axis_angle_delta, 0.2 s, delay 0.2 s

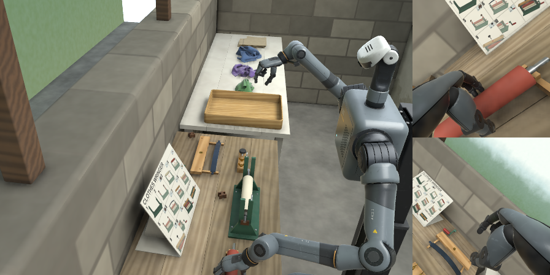R 445 -486 475, 29 7 -96, 93 24 29, 25, tips 17 18 123, 26 75 125, 6 44 75, -13 40 67. L 484 333 37, 0 0 -100, -100 -2 0, 65, tips 17 -6 124, 27 -88 125, 6 -88 125, -16 -88 121. Base. Camera 455 1258 1225, 12 -84 -53, -99 -16 2

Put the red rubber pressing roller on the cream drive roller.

right gripper: 2.5; thumb: 0.0 0.0 0.0; index: 0.0 0.1 0.0; middle: 0.0 0.0 0.0; ring: 0.0 0.0 -0.1
left position: 0.1 0.1 0.0; rotation: -0.94 -0.35 0.00 0.5; gripper: 4.0; thumb: 0.0 -1.3 0.0; index: -0.1 1.2 0.0; middle: 0.0 1.6 0.0; ring: 0.1 1.5 0.0
